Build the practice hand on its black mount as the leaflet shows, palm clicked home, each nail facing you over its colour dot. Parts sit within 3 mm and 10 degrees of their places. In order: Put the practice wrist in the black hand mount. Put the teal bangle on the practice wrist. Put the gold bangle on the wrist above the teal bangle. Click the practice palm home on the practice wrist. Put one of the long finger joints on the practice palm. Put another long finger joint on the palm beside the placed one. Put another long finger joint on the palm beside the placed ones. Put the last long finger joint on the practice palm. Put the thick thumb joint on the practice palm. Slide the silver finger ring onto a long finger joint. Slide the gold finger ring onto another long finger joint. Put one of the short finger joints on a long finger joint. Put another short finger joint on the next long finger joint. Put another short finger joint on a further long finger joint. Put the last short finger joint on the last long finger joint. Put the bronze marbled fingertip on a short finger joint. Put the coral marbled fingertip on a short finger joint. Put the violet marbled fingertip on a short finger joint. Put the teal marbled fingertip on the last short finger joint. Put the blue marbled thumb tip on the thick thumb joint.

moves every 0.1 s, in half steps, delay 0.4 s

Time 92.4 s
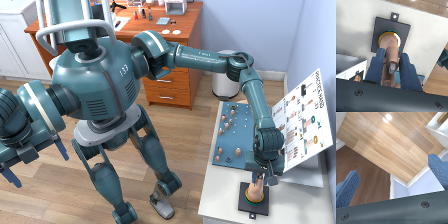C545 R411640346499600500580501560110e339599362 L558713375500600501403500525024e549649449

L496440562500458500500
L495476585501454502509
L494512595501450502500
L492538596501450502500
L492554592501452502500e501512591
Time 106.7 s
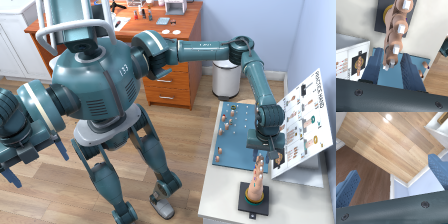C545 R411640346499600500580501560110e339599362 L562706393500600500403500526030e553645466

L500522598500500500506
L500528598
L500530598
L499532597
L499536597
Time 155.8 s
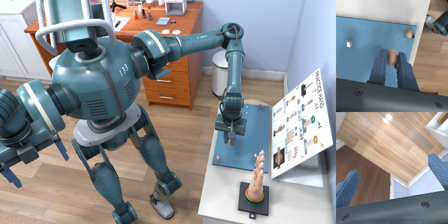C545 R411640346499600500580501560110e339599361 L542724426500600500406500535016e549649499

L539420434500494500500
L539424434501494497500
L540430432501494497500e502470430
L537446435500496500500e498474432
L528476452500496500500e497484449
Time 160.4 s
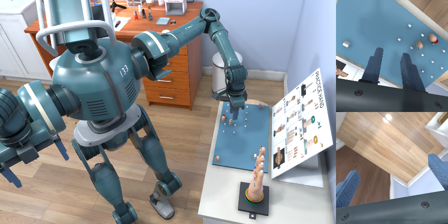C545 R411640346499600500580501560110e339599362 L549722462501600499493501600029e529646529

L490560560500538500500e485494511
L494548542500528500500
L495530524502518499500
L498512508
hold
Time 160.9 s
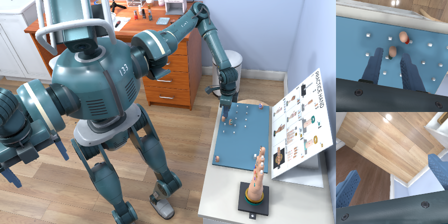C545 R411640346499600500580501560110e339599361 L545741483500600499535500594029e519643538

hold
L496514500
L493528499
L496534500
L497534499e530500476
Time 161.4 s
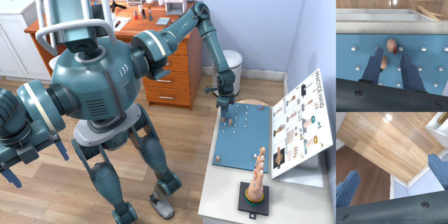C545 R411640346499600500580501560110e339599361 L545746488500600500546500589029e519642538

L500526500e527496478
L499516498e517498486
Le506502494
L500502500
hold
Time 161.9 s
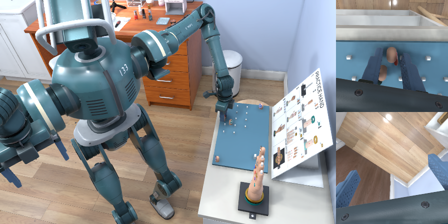C545 R411640346499600500580501560110e339599361 L544754488500600500546500589029e524643534

L501500502498500501482
hold
hold
hold
L499498498
L499482498500498500493
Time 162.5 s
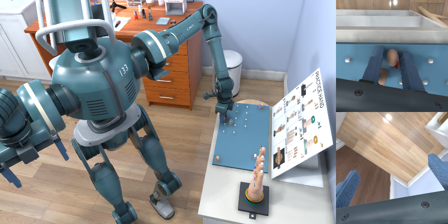C545 R411640346499600500580501560110e339599361 L544755488500600500546500589024e526643532

L502462495502494499504
L504446482500484500500
L507436464500472500500
L509432447501466502500
L510432437501464502500
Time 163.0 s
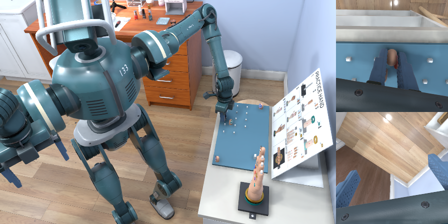C545 R411640346499600500580501560110e339599361 L544754487500600499545501589016e525642533

L510434432500462500500
L509436431500462500500
L511438430500462500500
L512440427500462500500
L513440426500464500500
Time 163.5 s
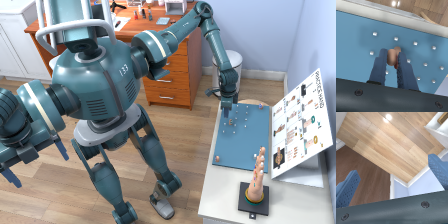C545 R411640346499600500580501560110e339599361 L546736477500600500521500598016e522641535

L513442426498464501500
L512442424498462501500
L511444422500462500500
L511444422500462500500
L513446421500462500500
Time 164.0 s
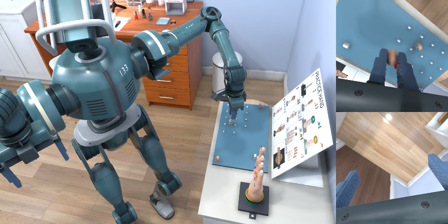C545 R411640346499600500580501560110e339599361 L549719457500600500485500599016e532644527

Re502500499 L513448421500462500500e538490426
L512448420500462500500
L512450420500462500500
L512454420500462500500
L513454417499464498500
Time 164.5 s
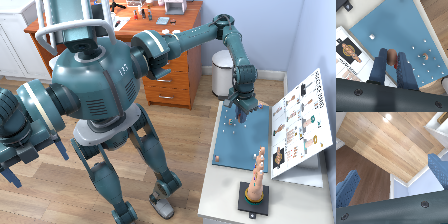C545 R411640346499600500580501560110e339599361 L553703436500600500450500587016e544646510

L513456417499464498500
L514460414500462500500
L514468414500462500500
L514482414499464498500
L513498421499468498500e492488429
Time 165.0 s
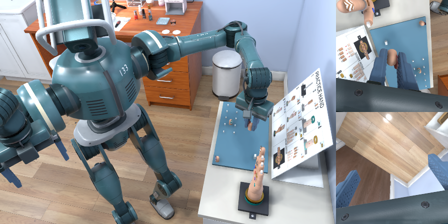C545 R411640346499600500580501560110e339599361 L556689413500600500423500564016e552641487

L509518447499476498500
L505530476497482499500
L503522494
L502506499500498500500
hold
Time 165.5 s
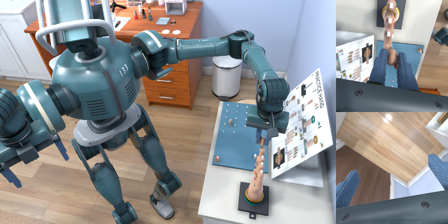C545 R411640346499600500580501560110e339599361 L560682390500600501406500533016e552638463

hold
L498518501501500497500
L496532500502498495500
L497534499
L500526500
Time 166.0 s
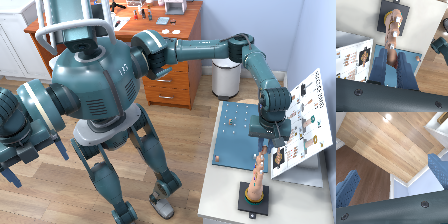C545 R411640346499600500580501560110e339599361 L561686387500600500403500525016e551639460

L500520500
L500514500
L500508500
hold
hold
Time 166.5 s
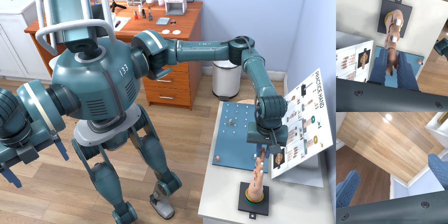C545 R411640346499600500580501560110e339599361 L561693387503600501403502524016e552641460

L500502500500500500510
L500502500500500500507
hold
hold
L500488500
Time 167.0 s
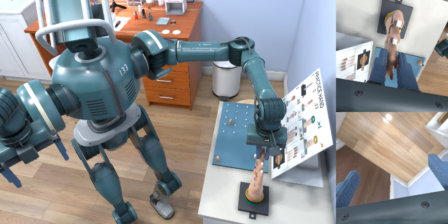C545 R411640346499600500580501560110e339599361 L561695387503600501403503524016e552642460

L500468500
L492450507
L483440519500496500500
L470458540501494502500
L456496561501492502500
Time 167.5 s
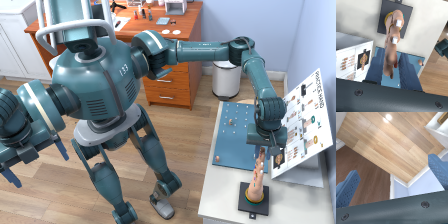C545 R411640346499600500580501560110e339599361 L561693387503600501403503524023e552642460

L449530572501492502506
L449552572501492502500
L452564566499492503500
L455572562499492503500e495516560
L458576560501492502500e495518553
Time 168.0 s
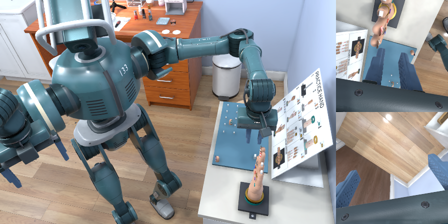C545 R411640346499600500580501560110e339599361 L552685397503600501402502520024e552638469

L461580557500492500500e493520548
L464584550501492502500e492522539
L468586545499492503500
L471590542499492503500
L472592536500492500500
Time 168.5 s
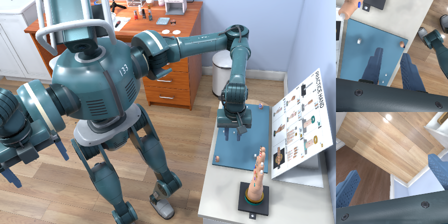C545 R411640346499600500580501560110e339599361 L541702413502600501401502513029e552644486

L477594529500492500500
L483596523498494501500
L488584516498494501500
L493562508500494500500
L499538503
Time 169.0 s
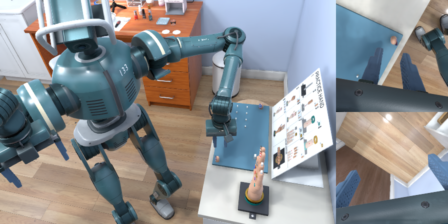C545 R411640346499600500580501560110e339599361 L531729426501600501400501504029e550651494

L501516502
L500502500
hold
hold
hold
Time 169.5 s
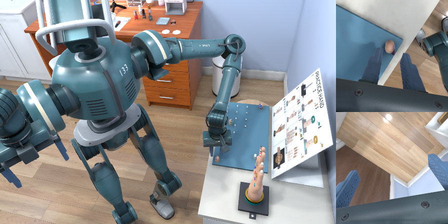C545 R411640346499600500580501560110e339599361 L529746429500600500400500500029e550658492

L504512500500502500500
L509524500
L506534499500502500500e502508487
L502534499e503506485
L500526500
L500514500
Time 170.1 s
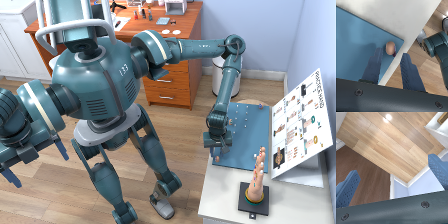C545 R411640346499600500580501560110e339599361 L530748429501600500400501501029e549658492

L500506500
L500502500
hold
L500500500498500501482
hold
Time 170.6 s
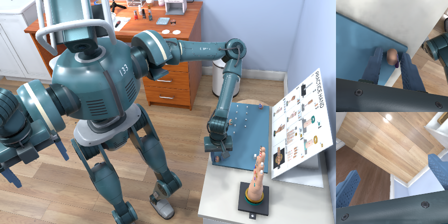C545 R411640346499600500580501560110e339599361 L531755429501600500400501502029e550660489

hold
hold
hold
L500500500502500499493
L500490500502500499504
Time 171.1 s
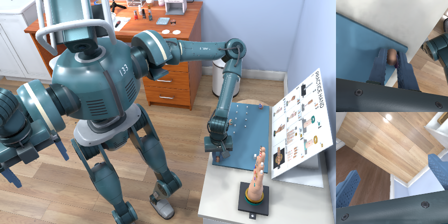C545 R411640346499600500580501560110e339599361 L531755429500600499400500502017e550660489

L500474500
L503452494500502500500
L510432485500504500500
L516418475501506502500
L520412466501506502500
L524410461500506500500
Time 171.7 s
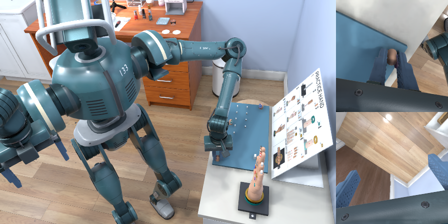C545 R411640346499600500580501560110e339599361 L530752429501600500400501502016e550659490

L527410457500508500500
L527412455500508500500
L526412453502506499500e508472470
L528414452502506499500e508470461
L529414449500508500500e508472461
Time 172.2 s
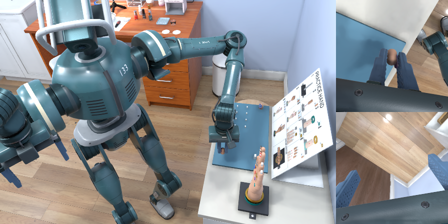C545 R411640346499600500580501560110e339599361 L535730421500600500400500507016e551652491

L531418448500508500500e504474459
L532418447500506500500e503474452
L531420446500506500500e500470447
L534424442499506498500
L536430438501506497500
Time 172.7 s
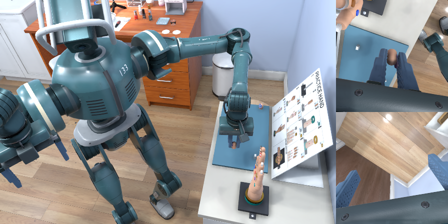C545 R411640346499600500580501560110e339599361 L543706408500600500401500514016e552645482

L539438434500506500500
L536466438500506500500
L532508450499506498500
L523536467
L512546484499504498500
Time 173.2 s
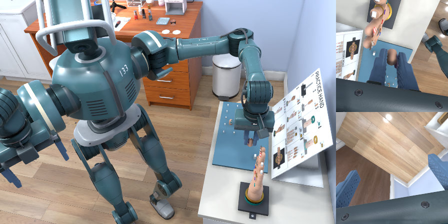C545 R411640346499600500580501560110e339599361 L552684393500600500402500520016e552637467

L504536495
L500518500
hold
L500500500
hold
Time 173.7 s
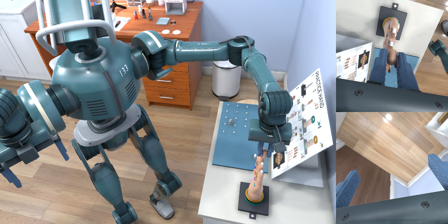C545 R411640346499600500580501560110e339599361 L559685381500600500403500525016e550638455

L500508500
L497524499499498498500
L497534499
L500530500497500499500
L500522500
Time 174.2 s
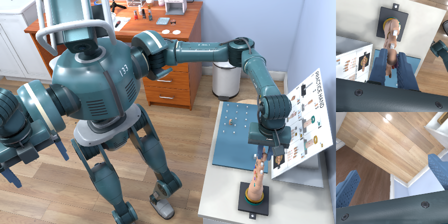C545 R411640346499600500580501560110e339599361 L560687381501600500403501525016e550639455

L498516501500500500500
L500510500
hold
hold
hold
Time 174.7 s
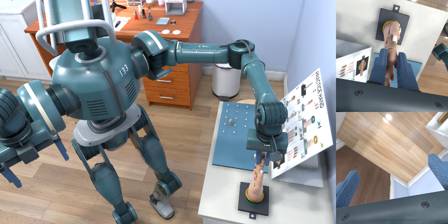C545 R411640346499600500580501560110e339599361 L559695381501600499403502524016e551642456

L500502500500500500510
L500502500500500500507
hold
hold
L500488500
L500468500
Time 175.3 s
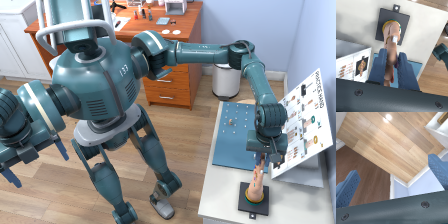C545 R411640346499600500580501560110e339599361 L559696381502600499403502524023e551642456

L499448510500488500500
L496434525500468500500
L496442550500456500500
L496474578500450500500
L496506594501448502506e508498592
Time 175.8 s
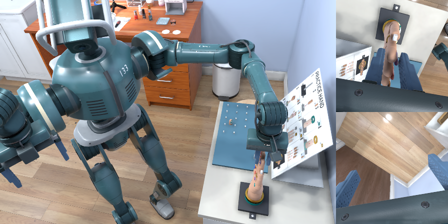C545 R411640346499600500580501560110e339599361 L559693381502600499403502524023e551641456

L495526597501446502500e503506595
L496540594501446502500
L496548594501446502500
L496552592501446502500
L495554588501446502500
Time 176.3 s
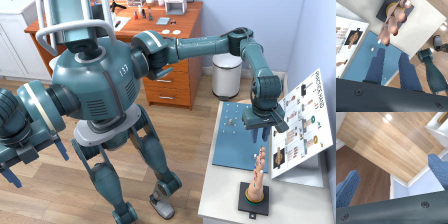C545 R411640346499600500580501560110e339599361 L558683397502600499401502484026e552637472

L495556585501446502500
L497558584501448502500
L497560584501448502500
L496560583500446500500
L496562583500446500500
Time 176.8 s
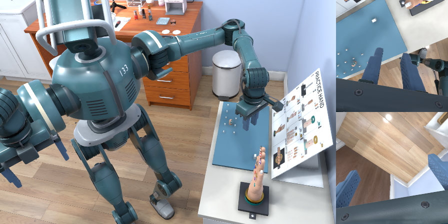C545 R411640346499600500580501560110e339599361 L556696423501600500423501437029e549643497

L495562581500448500500
L495564581500446500500
L497566580500446500500
L498566577500448500500
L497568575500448500500e469496534
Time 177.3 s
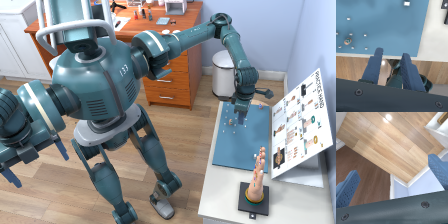C545 R411640346499600500580501560110e339599361 L555713446500600500464500407029e539646518

L497568573500448500500e473498529
L498570570500448500500e480496521
L498562558500456500500e490498510
L498548540500468500500
L498530522500480500500
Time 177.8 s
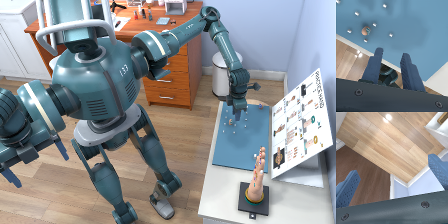C545 R411640346499600500580501560110e339599361 L553731468500600500514500401029e528644530

L499512507
hold
L500498500500500500500
hold
L497506499
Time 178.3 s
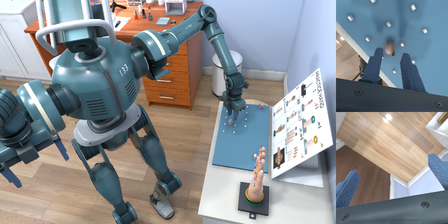C545 R411640346499600500580501560110e339599361 L553746481500600500549500413029e526644533

L493520499
L493530499
L497536502
L500532500
L500520500
L498510501500500500482
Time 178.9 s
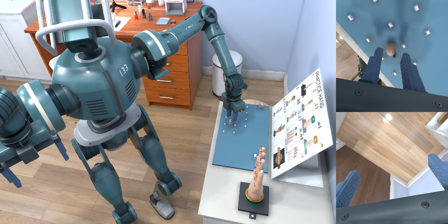C545 R411640346499600500580501560110e339599361 L552748481500600500549500413029e527644532

hold
hold
hold
hold
L502500499500500500493
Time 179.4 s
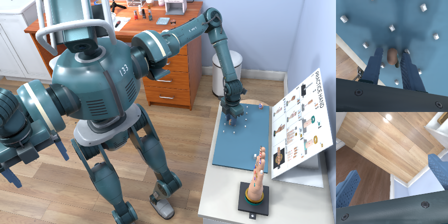C545 R411640346499600500580501560110e339599361 L551755481500600500549500413026e531645528

L502490499500502500504
L499472498500504500500
L498452492500512500500
L502434478500528500500
L503422461500540500500
L502420446500546500500
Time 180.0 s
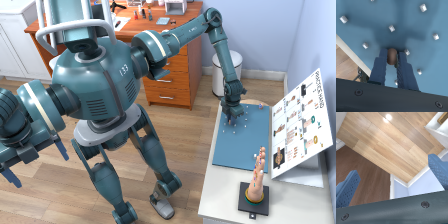C545 R411640346499600500580501560110e339599361 L552754481500600500549500413016e530645528

L501420437501550502500
L504422429501550502500
L503428425500550500500
L504430422500550500500
L504432422500550500500
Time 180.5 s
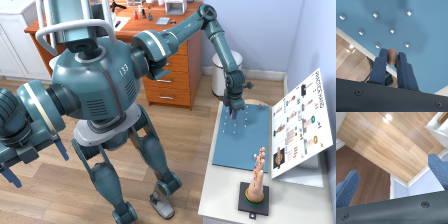C545 R411640346499600500580501560110e339599361 L552738475500600500527500404016e526643532

L503434420500550500500
L504436417500550500500
L504440417500548500500
L503442416500548500500
Re502500499 L503442416500548500500e538490421
